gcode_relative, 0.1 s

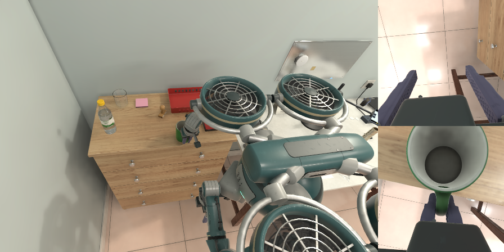R 263 -338 994, 3 -25 -97, -99 -13 0, 14. L 241 -10 920, 0 0 -100, 0 -100 0, 80. Camera 416 238 1800, -17 -63 -75, -98 18 8

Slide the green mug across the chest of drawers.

T1 G91 G1 X0.1 Y-0.5 Z-0.4 A0.0 B0.0 C0.0 S0.1
